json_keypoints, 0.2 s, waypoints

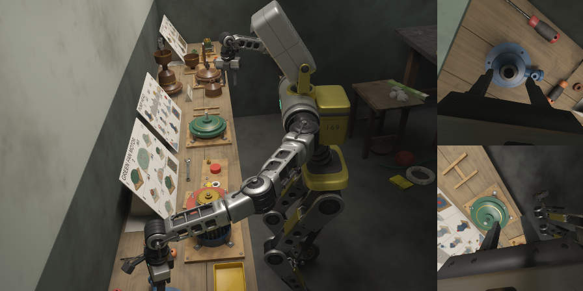R 329 -419 282, 0 0 -100, -98 19 0, 44. L 499 600 126, 15 8 -99, 45 -89 0, 70. Base. Camera 195 1229 1064, 11 -81 -57, -99 -8 -8
{"right": {"points": [329.3, -419.7, 401.8, 360.3, -425.5, 281.8, 297.9, -413.5, 281.9]}, "left": {"points": [480.3, 590.7, 244.4, 519.1, 560.1, 126.2, 478.3, 640.0, 126.2]}, "base": [0.0, 0.0, 0.000]}

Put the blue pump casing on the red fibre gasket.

{"right": {"points": [329.4, -419.4, 401.9, 360.4, -425.3, 281.9, 298.0, -413.2, 282.0]}, "left": {"points": [479.6, 592.6, 223.4, 518.4, 562.0, 105.2, 477.6, 641.9, 105.2]}, "base": [0.0, 0.0, 0.001]}
